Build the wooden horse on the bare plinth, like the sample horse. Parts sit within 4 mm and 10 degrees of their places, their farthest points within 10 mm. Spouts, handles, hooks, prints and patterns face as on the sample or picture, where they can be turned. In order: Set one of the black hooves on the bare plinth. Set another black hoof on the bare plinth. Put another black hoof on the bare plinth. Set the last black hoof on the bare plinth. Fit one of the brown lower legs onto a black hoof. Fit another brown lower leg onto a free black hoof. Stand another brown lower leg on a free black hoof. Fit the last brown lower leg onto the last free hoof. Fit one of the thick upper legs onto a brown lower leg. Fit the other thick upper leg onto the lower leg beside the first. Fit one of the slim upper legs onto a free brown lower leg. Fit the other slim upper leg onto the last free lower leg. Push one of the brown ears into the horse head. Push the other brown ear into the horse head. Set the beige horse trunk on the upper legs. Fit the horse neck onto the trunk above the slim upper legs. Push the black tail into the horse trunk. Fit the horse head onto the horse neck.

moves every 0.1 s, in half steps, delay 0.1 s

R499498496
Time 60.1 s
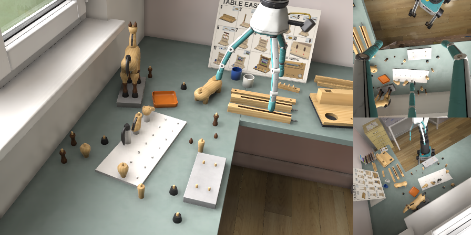C537 R557622444500600500424500435175t500404700i583548700m417548700e642564472

B502498504
B506493513
R500498498 B511487527
B517480541
B523474553
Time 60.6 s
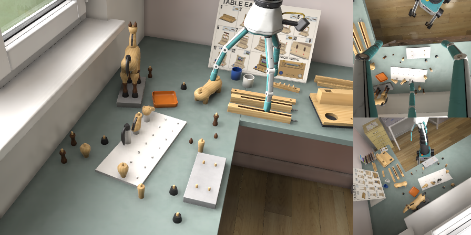C537 R550622443500600500428500430175t500404700i583548700m417548700e635565478

B528469563
B532466571
B535464576
B536463579
B536464579
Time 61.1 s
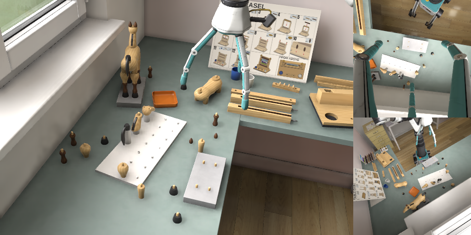C537 R531622442500600500448500414175t500404700i583548700m417548700e603564496

B534465576
B532467571
B528470563
B524475553
B518480541
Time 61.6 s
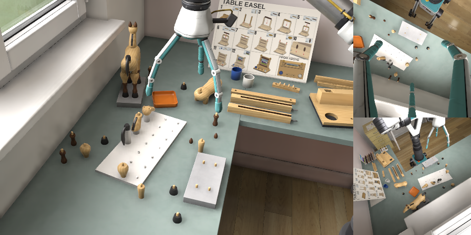C537 R512623434500600500470500404175t500404700i583548700m417548700e569564503

B512486529
B506493515
hold
hold
hold
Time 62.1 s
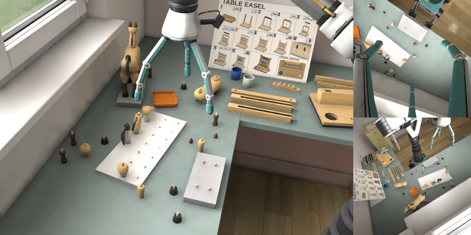C537 R508622431500600500476500403175t500404700i583548700m417548700e561564503

hold
hold
hold
hold
hold
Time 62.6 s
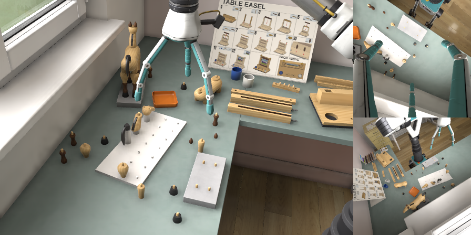C537 R508622431500600500476500403175t500404700i583548700m417548700e561564504

hold
R503520495500506500500t500504500i497498500m503498500
R502544491500512500500t500509500i492495500m508495500
R502582487500518500500t500512500i490494500m510494500
R501606485500524500500t500511500i490495500m510495500e485542509
R501622485500526500500t500511500i490495500m510495500
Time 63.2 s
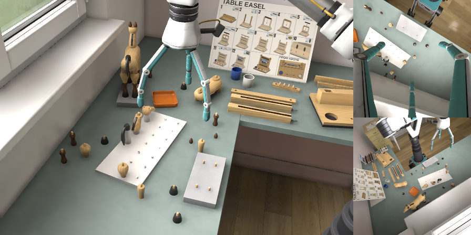C537 R508631430500600500469500405158t500415700i574542700m426542700e559569505

R503626485500528500500t500511500i490495500m510495500
R504628487500528502500t500511500i491494500m509494500
R503628485500528502500t500511500i491494500m509494500e480558500
R504628487500528502500t500511500i491494500m509494500e482558500
R501628485500528500500t500511500i490495500m510495500e481558496
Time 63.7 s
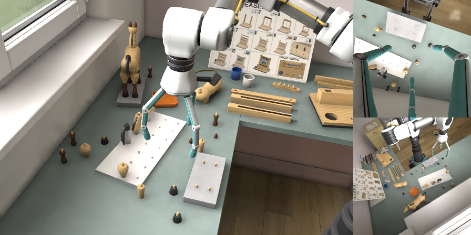C537 R508659428500600500449500414123t500433700i559534700m441534700e555581505

R502630487500528500500t500511500i490495500m510495500
R502626487500528500500t500511500i490494500m510494500
R502610489500524502500t500511500i490494500m510494500
R502590491498518502500t500512500i490494500m510494500
R501556496t500512500i490494500m510494500
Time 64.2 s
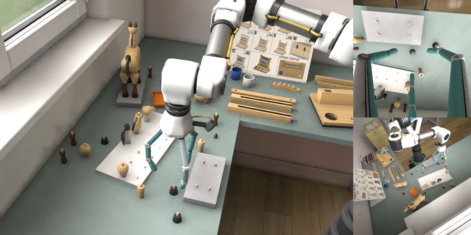C537 R508686425500600500433500426088t500450700i544525700m456525700e551594503

R502526498500506500500t500512500i490494500m510494500
Rt500512500i489494500m511494500
Rt500512500i489494500m511494500
Rt500513500i489494500m511494500
Rt500506500i495497500m505497500
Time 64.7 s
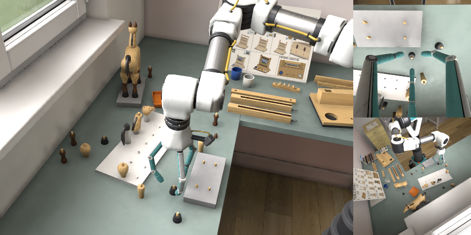C537 R508692425500600500430500428050t500470700i528516700m472516700e551596503

Rt500504500i495497500m505497500
R502496498t500504499i496497499m504497499
Rt500508498i490494497m510494497
R502496498t500502499i498499499m502499499
Rt500497501i501501501m499501501
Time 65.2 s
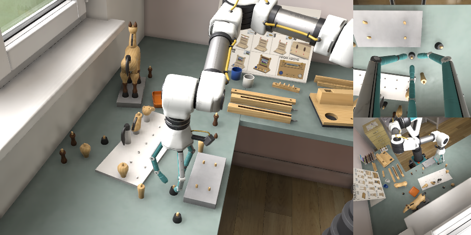C537 R508691425500600500430500428026t500481698i517510698m483510698e551596503

hold
Rt500498501
hold
R502508498
R502526498e498512498
R504540499e498518498
